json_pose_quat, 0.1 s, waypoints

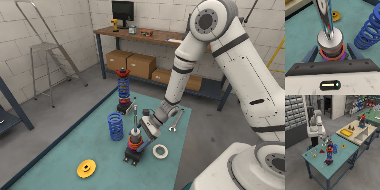R 444 240 96, 11 75 -65, 99 -15 0, 88. Camera 112 446 652, 66 -47 -59, -56 -82 3
{"arm": {"position": [0.444, 0.240, 0.096], "rotation": [0.273, -0.689, -0.593, -0.314], "gripper": 0.088}}

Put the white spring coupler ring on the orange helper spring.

{"arm": {"position": [0.436, 0.210, 0.106], "rotation": [0.270, -0.690, -0.593, -0.314], "gripper": 0.098}}
